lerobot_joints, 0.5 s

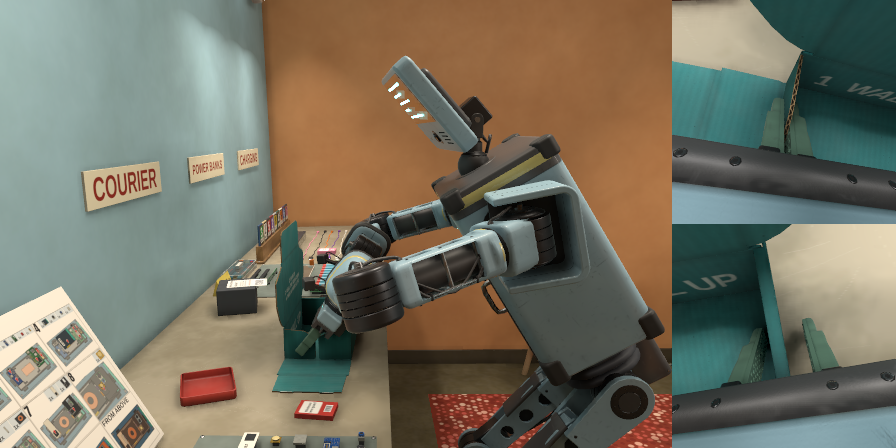R joints 101 29 -88 120 40 -99 85, 493 -102 23, 53 -12 -84, 1 -99 15, 40. L joints 110 38 -99 125 34 -84 95, 513 129 29, 65 0 -76, 1 -100 0, 3. Torso joints 363. Base. Camera 292 1267 494, 12 -98 -16, -99 -11 -4
{"right_j1.pos": 101.4, "right_j2.pos": 28.6, "right_j3.pos": -88.4, "right_j4.pos": 120.1, "right_j5.pos": 39.7, "right_j6.pos": -98.8, "right_j7.pos": 84.7, "right_grip.pos": 36, "left_j1.pos": 109.6, "left_j2.pos": 37.5, "left_j3.pos": -99.4, "left_j4.pos": 124.9, "left_j5.pos": 33.5, "left_j6.pos": -83.6, "left_j7.pos": 95.0, "left_grip.pos": 3, "t1.pos": 363.2, "forward.pos": 0.0, "left.pos": 0.0, "turn_left.pos": 0.0}

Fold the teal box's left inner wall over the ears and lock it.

{"right_j1.pos": 99.1, "right_j2.pos": 31.8, "right_j3.pos": -88.6, "right_j4.pos": 122.6, "right_j5.pos": 34.9, "right_j6.pos": -91.8, "right_j7.pos": 89.6, "right_grip.pos": 23, "left_j1.pos": 114.3, "left_j2.pos": 39.3, "left_j3.pos": -93.7, "left_j4.pos": 128.0, "left_j5.pos": 46.3, "left_j6.pos": -87.3, "left_j7.pos": 91.2, "left_grip.pos": 23, "t1.pos": 361.8, "forward.pos": 0.0, "left.pos": 0.0, "turn_left.pos": 0.0}
